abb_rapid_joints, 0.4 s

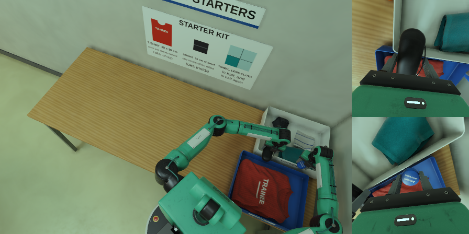R joints 90 26 -94 59 93 -86 28, 769 -222 987, 1 2 -100, 8 -100 -2, 48. L joints 84 5 -83 62 82 -92 80, 698 -29 977, 0 0 -100, 41 -91 0, 70. Torso joints 658. Base. Camera -101 25 2303, 34 34 -88, 74 -67 3
T_ROB_R: MoveAbsJ [90.3,25.9,-93.9,58.5,92.5,-85.9,27.9], vmax, fine, tool0;
T_ROB_R: g_MoveTo 48.1;
T_ROB_L: MoveAbsJ [83.7,5.4,-83.4,61.9,81.6,-92.0,80.4], vmax, fine, tool0;
T_ROB_L: g_MoveTo 70.0;
Set_torso [658.2];
Set_base [0.0,0.0,0.0];

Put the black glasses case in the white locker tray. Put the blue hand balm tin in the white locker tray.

T_ROB_R: MoveAbsJ [90.5,26.3,-93.9,59.4,92.5,-85.9,28.3], vmax, fine, tool0;
T_ROB_R: g_MoveTo 45.3;
T_ROB_L: MoveAbsJ [83.8,5.7,-83.3,62.7,81.6,-92.1,80.8], vmax, fine, tool0;
T_ROB_L: g_MoveTo 67.3;
Set_base [73.7,0.0,0.0];
